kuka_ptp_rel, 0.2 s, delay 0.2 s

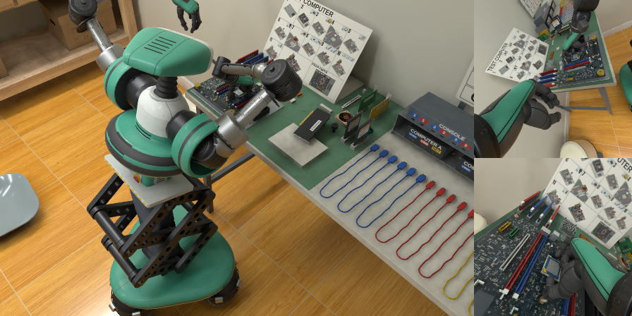R joints 142 15 -113 119 74 -67 112, 461 66 870, 2 10 -100, 100 -1 2, 28, tips 15 17 107, 16 76 107, 6 43 74, -10 41 64, -21 39 57. L joints 28 126 -7 100 158 -71 -63, 456 364 1024, 1 0 -100, -49 87 0, 13, tips 15 -33 125, 24 -61 126, 7 -61 126, -10 -41 66, -21 -39 59. Torso joints 128. Base. Camera -416 -951 1964, 44 51 -74, 76 -65 -1

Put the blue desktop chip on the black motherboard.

R: PTP_REL {A1 0.72, A2 0.94, A3 1.42, A4 -1.21, A5 2.13, A6 -0.60, A7 -2.82}
R: GRIP(30.1)
L: PTP_REL {A1 -0.26, A2 0.01, A3 0.17, A4 -0.11, A5 0.01, A6 0.02, A7 -0.01}
L: GRIP(13.7)
